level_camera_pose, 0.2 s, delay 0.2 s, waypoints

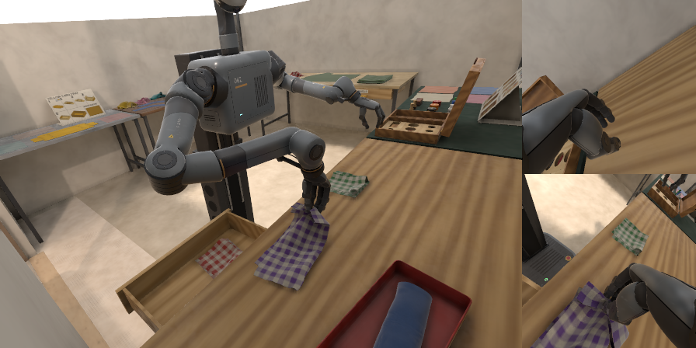R 100 489 662, -22 94 -27, 59 35 72, 0, tips 18 43 121, 24 58 124, 6 58 124, -13 53 121. L 463 416 1145, 18 98 -11, -87 21 44, 28, tips 17 -25 124, 26 -69 125, 6 -69 125, -15 -69 121. Base. Camera 1379, -5 47 88, 99 11 0
R525622416478594473559535572000t500500500i500500500m500500500r500500500 L616604536518598489413521544028t500500500i500500500m500500500r500500500 B500500500

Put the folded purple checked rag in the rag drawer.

R531630424478594472559535572000t502518492i499487495m500494498
